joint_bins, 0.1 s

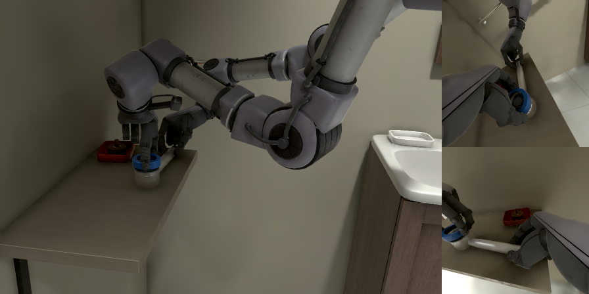R joints 39 -9 37 50 -59 -26, 592 19 20, -30 64 -70, 90 43 0, 14, tips 15 31 124, 21 59 125, 5 61 125, -12 43 56, -28 41 51. L joints 14 -5 94 23 -83 -47, 521 162 61, 0 0 -100, -65 76 0, 52, tips 14 -13 125, 23 -80 126, 5 -81 125, -12 -43 56, -28 -40 51. Torso joints 581. Base. Camera -115 749 415, 56 -75 -35, -79 -61 4

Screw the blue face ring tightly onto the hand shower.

128 128 128 128 128 128 1 128 128 128 128 128 128 128 128 128 128 128 128 128 128 128 128 128 128 128 128 128 99 128 128 128 128 128 128 128 128 128 128 128 128 128 128 128 128 128 128 128
